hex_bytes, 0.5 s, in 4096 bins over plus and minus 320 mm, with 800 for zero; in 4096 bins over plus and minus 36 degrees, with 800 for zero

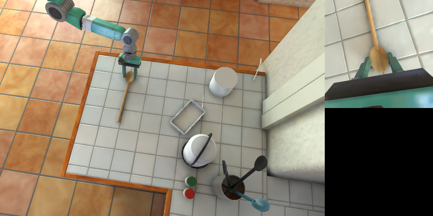R -174 1069 559, -10 87 -49, -98 0 20, 49. Base. Camera 1086, 1 94 33, 100 -1 0

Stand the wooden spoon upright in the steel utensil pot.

8C780072D7F88AA7FD90F800800800
